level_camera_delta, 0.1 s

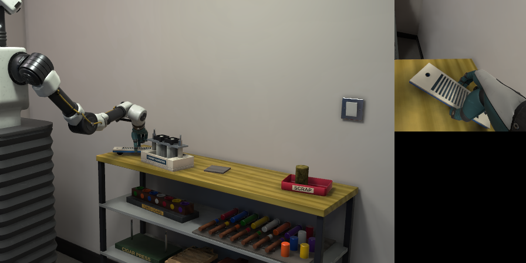R -297 537 2315, -1 100 1, -4 -1 100, 58, tips 15 10 124, 24 83 125, 6 83 125, -10 40 66, -21 39 60. Base. Camera 567, 0 19 98, 100 -2 0

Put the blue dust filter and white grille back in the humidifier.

R500500500500500500485t500507500i500498500m500497500r500500500l500500499 B500500500
